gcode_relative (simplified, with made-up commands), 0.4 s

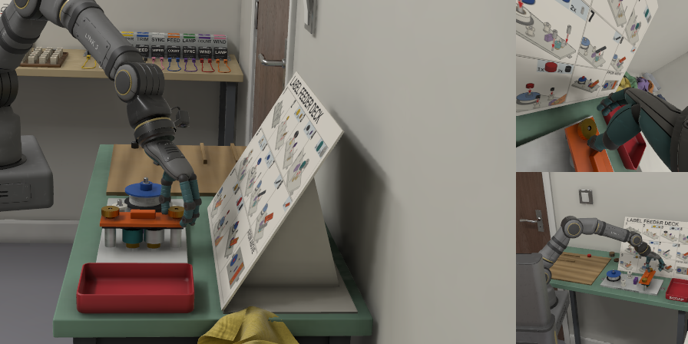R 309 -524 76, 0 0 -100, 26 -96 0, 44, tips 7 12 104, 20 68 106, 5 69 106. Base. Camera -41 -1750 541, 35 89 -29, 94 -35 5

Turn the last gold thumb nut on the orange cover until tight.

G91 G1 X14.5 Y-22.0 Z-0.8 A0.0 B0.0 C0.0 S48.3
M100 (thumb) 4.5 -0.4 0.8
